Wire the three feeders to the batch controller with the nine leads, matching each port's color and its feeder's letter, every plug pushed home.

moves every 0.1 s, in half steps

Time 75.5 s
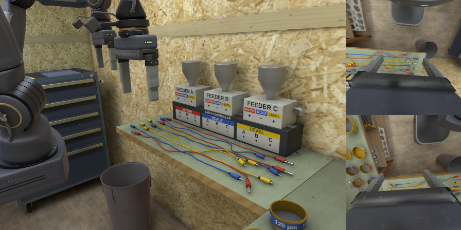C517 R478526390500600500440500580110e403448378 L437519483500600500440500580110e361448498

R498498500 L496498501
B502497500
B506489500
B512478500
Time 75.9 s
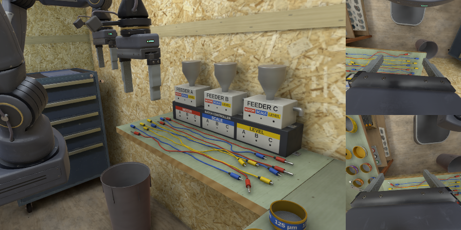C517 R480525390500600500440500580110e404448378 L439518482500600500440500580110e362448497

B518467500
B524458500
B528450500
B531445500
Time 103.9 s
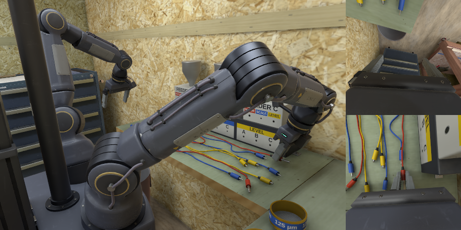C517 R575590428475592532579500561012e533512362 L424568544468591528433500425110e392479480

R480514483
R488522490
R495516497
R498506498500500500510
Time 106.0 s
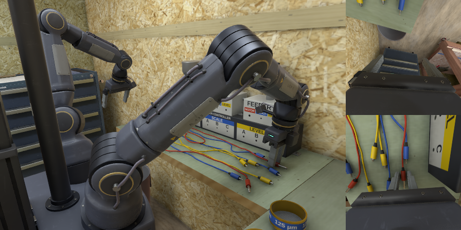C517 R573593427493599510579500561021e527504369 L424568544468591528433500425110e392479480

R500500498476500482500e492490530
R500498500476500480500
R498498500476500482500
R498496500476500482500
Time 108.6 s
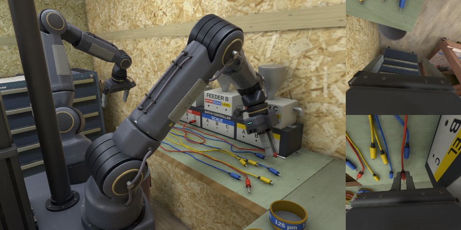C517 R571583429526591468578500563012e520498387 L423568546468591528433500425110e392479480

R461402542500482500500e469472496 L493496505
R450410557500476500500e468474502 L493498505
R436434570500468500500e472480512 L493498505
R428462581500464500500e478490525 L493496507
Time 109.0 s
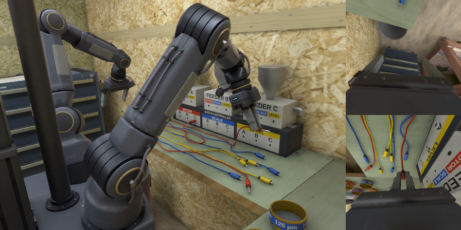C517 R560568441532591473564500576012e514492387 L422567547468591528433500425110e392479480

R423486587500462500500e484496534 L493496507
R420498591500460500500e487502539 L493496505
R418504592500460500500e490504545 L493496505
R418504592500460500500e489506547 L493496505
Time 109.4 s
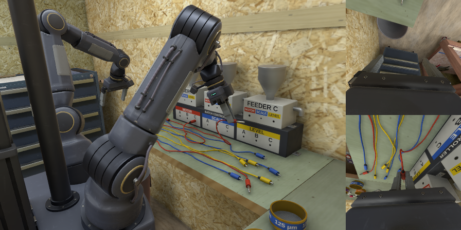C517 R544567460538591483541500591012e511492394 L421567549468591528433500425110e392480480

R418504592502460500500e488508551 L495496505
R420504589502462500500e486512552 L495498505
R418504592502460500500e485514556 L493496505
R420504589500460500500e483516558 L493496505502500500500
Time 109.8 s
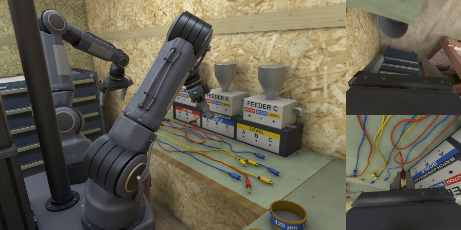C517 R528568479542591494514500599012e508494405 L420566550468591528433500426110e392479480

R418502592500460500500e479520561 L493496505
R418502590500460500500 L493496505
R420504589502462500500 L493496505
R416504592502460500500 L495496505
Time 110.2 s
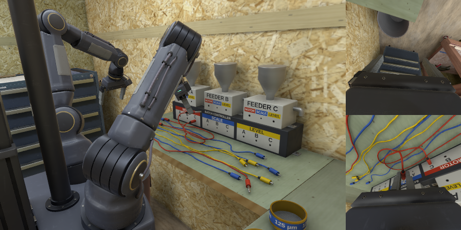C517 R511569498542591506486500599012e503499418 L418566552469591529433500426110e392479480

R418504590502460500500 L495496505
R418502590502460500500e467534562 L495496505
R416504590500460502500e463540562 L495496503
R422508589500462502500e459544563 L495496503
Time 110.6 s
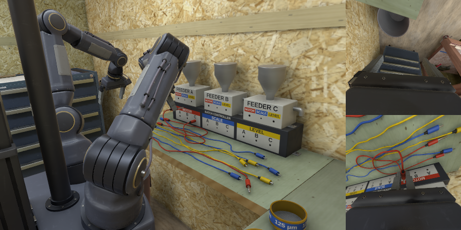C517 R494570517538591517459500591012e495505431 L417566553468590529433500426110e392479480

R430524589502464500500e456552564 L495496505
R448544586502468500500e461560561 L495496505
R485570568502474500500e483562548 L495496505
R520582549502482500500e507558533 L493494505
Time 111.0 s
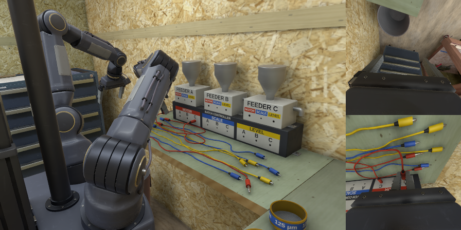C517 R487581533534591524441500581012e488517443 L416565555469591529433500426110e392480480

R539566531502490500500 L493494505
R535536522 L493496505
R521514512
hold
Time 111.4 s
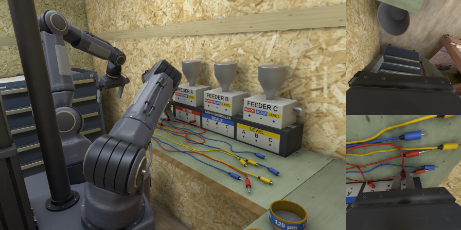C517 R492589538533591526439500579012e489524447 L415565556469591529433500426110e393480480

hold
hold
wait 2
R501498496
hold
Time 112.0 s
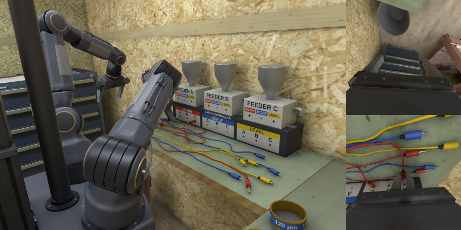C517 R493589538533591526439500579012e490524446 L415565556468590529433500426110e393480480

hold
R499498496
hold
hold
R502494502
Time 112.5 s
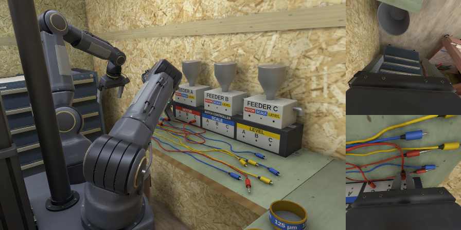C517 R493588537533591526439500579012e490524446 L415565556468590529433500426110e393480480

R505492503
R507494505
R509496504502498500500
R509498506
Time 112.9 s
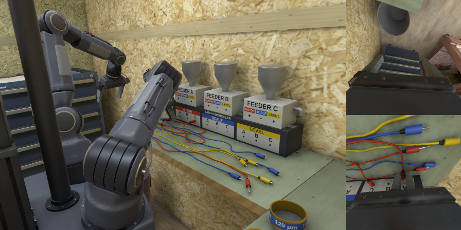C517 R494588539533591527438500579012e490525447 L415565556468590529433500426110e393480480

R511498506
R514498509
R521496514
R524496516502502498500
